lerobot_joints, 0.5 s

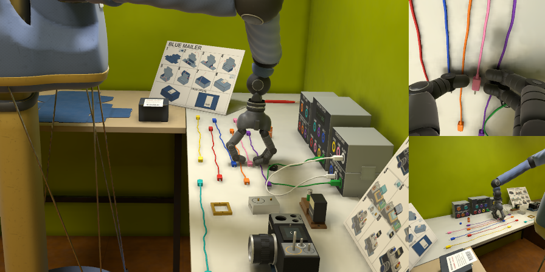R joints 89 43 -119 112 -68 -9 164, 615 -270 5, -8 -6 -99, 99 -12 -7, 26, tips 0 -25 158, 15 24 160, -15 24 160. Torso joints 797. Base. Camera 90 -1874 640, 21 93 -31, 98 -22 3
{"j1.pos": 89.3, "j2.pos": 43.3, "j3.pos": -118.5, "j4.pos": 112.3, "j5.pos": -68.4, "j6.pos": -8.6, "j7.pos": 164.4, "grip.pos": 17, "thumb_x.pos": 0.0, "thumb_y.pos": -24.8, "thumb_z.pos": 157.8, "index_x.pos": 15.2, "index_y.pos": 24.0, "index_z.pos": 160.0, "middle_x.pos": -15.2, "middle_y.pos": 23.6, "middle_z.pos": 160.1, "t1.pos": 796.8, "forward.pos": 0.0, "left.pos": 0.0, "turn_left.pos": 0.0}

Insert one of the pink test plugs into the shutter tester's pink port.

{"j1.pos": 89.2, "j2.pos": 43.5, "j3.pos": -118.5, "j4.pos": 112.4, "j5.pos": -68.0, "j6.pos": -9.0, "j7.pos": 164.2, "grip.pos": 11, "thumb_x.pos": 0.0, "thumb_y.pos": -19.8, "thumb_z.pos": 158.8, "index_x.pos": 15.2, "index_y.pos": 18.8, "index_z.pos": 159.9, "middle_x.pos": -15.2, "middle_y.pos": 18.6, "middle_z.pos": 160.1, "t1.pos": 796.1, "forward.pos": 0.0, "left.pos": 0.0, "turn_left.pos": 0.0}
